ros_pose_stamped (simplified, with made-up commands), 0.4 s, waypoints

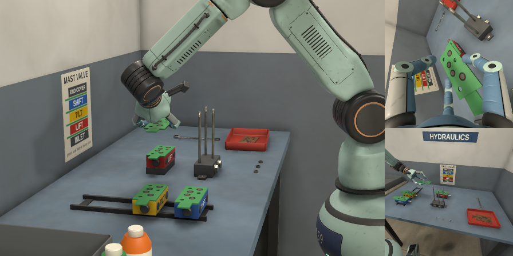R 403 -276 196, -25 -83 -50, 16 47 -87, 59, tips 0 -36 147, 34 18 146, -34 18 147. Base. Camera 583 1232 505, -17 -96 -22, -98 17 0
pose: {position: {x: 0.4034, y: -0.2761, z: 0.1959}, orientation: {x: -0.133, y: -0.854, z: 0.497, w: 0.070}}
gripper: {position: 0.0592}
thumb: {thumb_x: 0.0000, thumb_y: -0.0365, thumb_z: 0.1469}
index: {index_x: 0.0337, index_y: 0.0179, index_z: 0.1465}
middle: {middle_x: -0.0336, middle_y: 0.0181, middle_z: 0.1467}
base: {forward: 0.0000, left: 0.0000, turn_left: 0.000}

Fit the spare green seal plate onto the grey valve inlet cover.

pose: {position: {x: 0.3355, y: -0.3201, z: 0.2295}, orientation: {x: -0.143, y: -0.852, z: 0.499, w: 0.074}}
gripper: {position: 0.0444}
thumb: {thumb_x: 0.0000, thumb_y: -0.0367, thumb_z: 0.1469}
index: {index_x: 0.0197, index_y: 0.0169, index_z: 0.1435}
middle: {middle_x: -0.0195, middle_y: 0.0161, middle_z: 0.1436}
base: {forward: -0.0001, left: 0.0001, turn_left: 0.000}
